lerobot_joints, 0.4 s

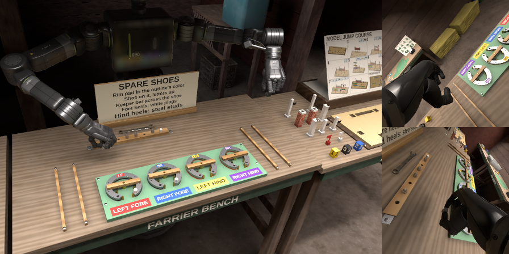R joints 61 69 -75 102 108 -57 -57, 395 -268 86, -1 0 -100, 18 98 -1, 2, tips 17 34 106, 18 58 108, 7 45 63, -10 42 56, -22 42 51. L joints 80 65 -59 92 83 -75 5, 522 363 301, 1 -1 -100, -94 34 -1, 14, tips 18 -26 106, 17 -68 108, 6 -43 74, -10 -40 66, -21 -39 60. Torso joints 380. Base. Camera 1396 -405 920, -72 37 -59, 40 91 7
{"right_j1.pos": 61.0, "right_j2.pos": 68.6, "right_j3.pos": -75.3, "right_j4.pos": 102.4, "right_j5.pos": 108.3, "right_j6.pos": -57.1, "right_j7.pos": -57.4, "right_grip.pos": 2, "right_thumb_x.pos": 17.5, "right_thumb_y.pos": 34.0, "right_thumb_z.pos": 105.8, "right_index_x.pos": 18.3, "right_index_y.pos": 58.0, "right_index_z.pos": 108.1, "right_middle_x.pos": 6.7, "right_middle_y.pos": 44.6, "right_middle_z.pos": 62.6, "right_ring_x.pos": -10.1, "right_ring_y.pos": 41.9, "right_ring_z.pos": 56.3, "right_little_x.pos": -22.0, "right_little_y.pos": 41.6, "right_little_z.pos": 50.8, "left_j1.pos": 79.7, "left_j2.pos": 65.1, "left_j3.pos": -58.5, "left_j4.pos": 91.8, "left_j5.pos": 83.1, "left_j6.pos": -74.7, "left_j7.pos": 4.9, "left_grip.pos": 15, "left_thumb_x.pos": 17.5, "left_thumb_y.pos": -26.2, "left_thumb_z.pos": 106.3, "left_index_x.pos": 17.4, "left_index_y.pos": -67.8, "left_index_z.pos": 107.8, "left_middle_x.pos": 6.1, "left_middle_y.pos": -43.3, "left_middle_z.pos": 73.9, "left_ring_x.pos": -9.6, "left_ring_y.pos": -40.3, "left_ring_z.pos": 66.0, "left_little_x.pos": -21.1, "left_little_y.pos": -39.2, "left_little_z.pos": 59.7, "t1.pos": 379.9, "forward.pos": 0.0, "left.pos": 0.0, "turn_left.pos": 0.0}

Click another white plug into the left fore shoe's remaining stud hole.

{"right_j1.pos": 64.2, "right_j2.pos": 68.4, "right_j3.pos": -80.2, "right_j4.pos": 106.4, "right_j5.pos": 81.9, "right_j6.pos": -42.4, "right_j7.pos": -8.1, "right_grip.pos": 0, "right_thumb_x.pos": 17.9, "right_thumb_y.pos": 40.6, "right_thumb_z.pos": 102.4, "right_index_x.pos": 19.4, "right_index_y.pos": 51.1, "right_index_z.pos": 104.2, "right_middle_x.pos": 6.8, "right_middle_y.pos": 44.6, "right_middle_z.pos": 62.5, "right_ring_x.pos": -10.5, "right_ring_y.pos": 41.4, "right_ring_z.pos": 57.0, "right_little_x.pos": -21.5, "right_little_y.pos": 41.6, "right_little_z.pos": 51.1, "left_j1.pos": 79.6, "left_j2.pos": 65.1, "left_j3.pos": -58.5, "left_j4.pos": 91.8, "left_j5.pos": 83.1, "left_j6.pos": -74.6, "left_j7.pos": 4.8, "left_grip.pos": 15, "left_thumb_x.pos": 17.5, "left_thumb_y.pos": -25.8, "left_thumb_z.pos": 106.4, "left_index_x.pos": 17.3, "left_index_y.pos": -67.1, "left_index_z.pos": 107.8, "left_middle_x.pos": 5.7, "left_middle_y.pos": -43.4, "left_middle_z.pos": 73.6, "left_ring_x.pos": -9.7, "left_ring_y.pos": -40.4, "left_ring_z.pos": 65.4, "left_little_x.pos": -21.1, "left_little_y.pos": -39.2, "left_little_z.pos": 59.1, "t1.pos": 380.3, "forward.pos": 0.0, "left.pos": -0.1, "turn_left.pos": 0.0}
